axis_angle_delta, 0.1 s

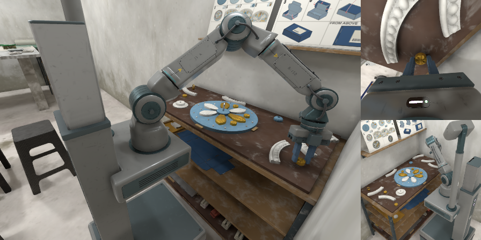R 443 -414 44, -12 -12 -99, 64 -77 1, 31. Base. Camera -199 -502 458, 55 68 -49, 78 -62 2

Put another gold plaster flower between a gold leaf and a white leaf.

position: -0.3 3.7 0.9; rotation: 0.18 0.27 0.95 0.5; gripper: 2.1
base: 0.0 0.0 0.0
